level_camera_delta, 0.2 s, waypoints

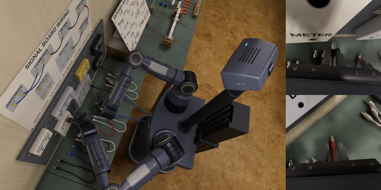R -110 1137 420, -32 82 48, 83 0 56, 24. L -205 1121 322, -36 78 52, 49 -31 81, 12. Base. Camera 1985, 14 91 40, 99 -15 0

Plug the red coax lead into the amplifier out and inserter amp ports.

R490528510499500500500 L499500500499501501488 B500500500
